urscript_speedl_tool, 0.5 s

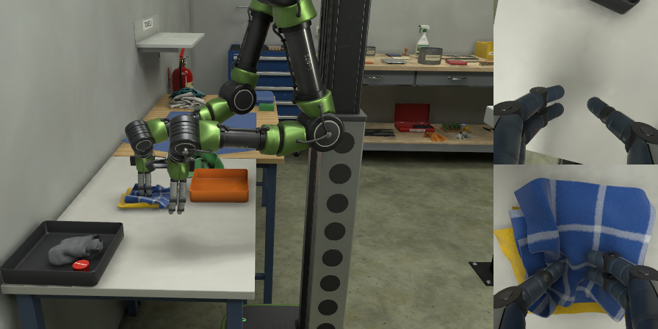R -331 659 1396, 0 100 -1, 10 -1 -100, 24, tips 0 -21 146, 12 20 146, -12 20 147. L -188 553 1099, -12 99 0, -23 -3 97, 26, tips 0 22 146, 12 -22 147, -12 -21 147. Base. Camera 686, 0 37 93, 100 -1 0

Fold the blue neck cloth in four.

speedl(in_tool([0.005, 0.036, 0.000, 0.00, 0.01, -0.41]), a=5) # right
rq_move(204) # right
set_thumb([0.000, 0.001, -0.002]) # right
set_index([0.000, 0.003, 0.000]) # right
set_middle([0.000, 0.000, 0.000]) # right
speedl(in_tool([0.000, 0.000, 0.000, 0.00, 0.00, 0.00]), a=5) # left
rq_move(202) # left
set_thumb([0.000, 0.000, 0.000]) # left
set_index([0.000, 0.000, 0.000]) # left
set_middle([0.000, 0.000, 0.000]) # left
set_base([0.000, 0.000, 0.000])
